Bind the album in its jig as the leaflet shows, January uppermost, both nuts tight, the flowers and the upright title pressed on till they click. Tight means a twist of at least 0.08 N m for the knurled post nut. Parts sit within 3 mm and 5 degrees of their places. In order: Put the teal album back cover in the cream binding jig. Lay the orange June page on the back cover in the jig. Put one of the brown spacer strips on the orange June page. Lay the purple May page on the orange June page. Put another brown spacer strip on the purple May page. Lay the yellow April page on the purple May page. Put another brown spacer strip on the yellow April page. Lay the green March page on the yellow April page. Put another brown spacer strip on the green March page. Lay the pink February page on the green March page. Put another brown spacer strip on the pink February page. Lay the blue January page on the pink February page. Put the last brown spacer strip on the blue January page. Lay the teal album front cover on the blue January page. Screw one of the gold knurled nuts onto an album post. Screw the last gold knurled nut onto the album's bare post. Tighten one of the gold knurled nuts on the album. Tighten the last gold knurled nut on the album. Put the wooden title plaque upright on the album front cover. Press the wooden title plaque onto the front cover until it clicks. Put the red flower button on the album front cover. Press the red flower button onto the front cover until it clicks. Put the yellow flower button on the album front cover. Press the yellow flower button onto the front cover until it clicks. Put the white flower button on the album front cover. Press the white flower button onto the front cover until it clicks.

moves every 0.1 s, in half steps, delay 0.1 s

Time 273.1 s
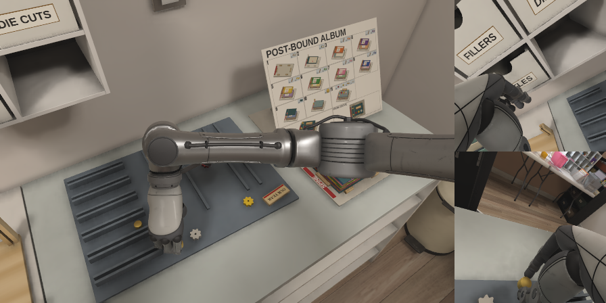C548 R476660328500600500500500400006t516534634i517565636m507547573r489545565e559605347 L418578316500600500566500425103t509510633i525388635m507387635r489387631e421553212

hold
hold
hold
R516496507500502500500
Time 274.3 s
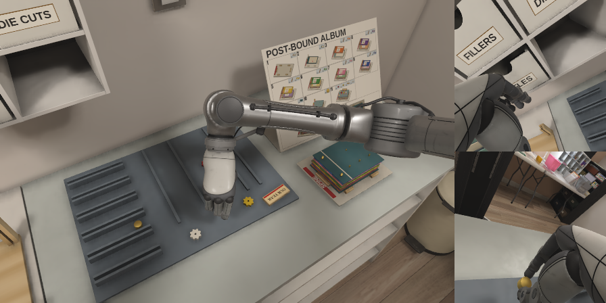C548 R504655349499600496492496400006t516534634i517565636m507547573r489545565e586606360 L418578316500600500566500424103t509510633i525388635m507387635r489387631e421553212

R600488571496508498500
R602490570498506498500
R604488570498506498500
R602488566500508498500
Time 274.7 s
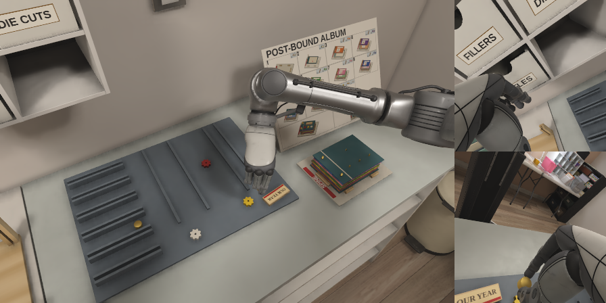C548 R526653364499600494486493401006t516534634i517565636m507547573r489545565e606603365 L418578316500600500566500424103t509510633i525388635m507387635r489387631e421553212

R602490566500506498500
R602490566500506498500
R600488565502506498500
R591488559502506498500
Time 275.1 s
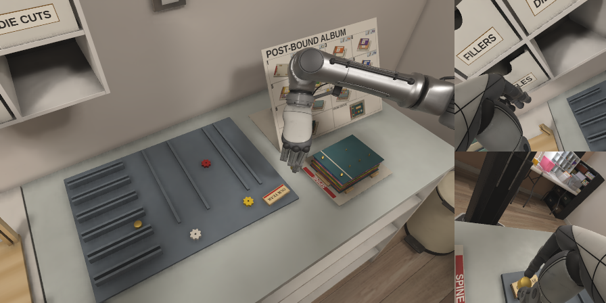C548 R548651379499600494481493402006t516534634i517565636m507547573r489545565e624598367 L419578316500600500566500424103t509510633i525388635m507387635r489387631e421553212

R579490552502506500500
R560492539
R541496524500502498500
R523496513
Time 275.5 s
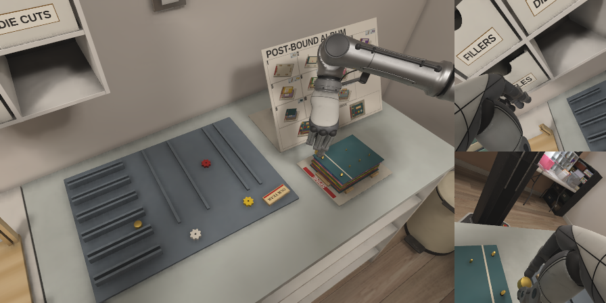C548 R564649390498600495477494403006t516534634i517565636m507547573r489545565e635592367 L419578317500600500566500425103t509510633i525388635m507387635r489387631e421553212

R510496505
hold
hold
hold
hold
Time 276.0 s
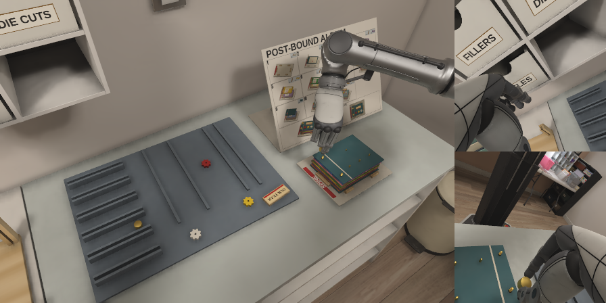C548 R566649391499600494477494403006t516534634i517565636m507547573r489545565e637591367 L419578317500600500566500425103t509510633i525388635m507387635r489387631e421553212

hold
R498498494
Rt502505499
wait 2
R502500498t502505499
R504504498t502505499
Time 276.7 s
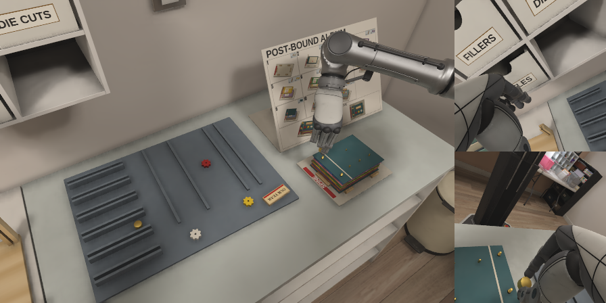C548 R566649391499600494477494403006t516534634i517565636m507547573r489545565e637591367 L419578317500600500566500425103t509510633i525388635m507387635r489387631e421553212

R506508498t502505499
R508512498t502505499
R508514498498500500500t502505499
R506512498t502505499
